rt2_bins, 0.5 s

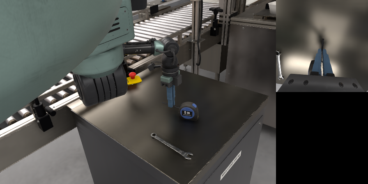R 447 129 870, -1 -1 -100, 99 13 -1, 5. Camera -175 -388 1420, 56 65 -51, 71 -70 -10

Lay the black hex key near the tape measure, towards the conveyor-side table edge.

0 127 152 122 130 126 128 255
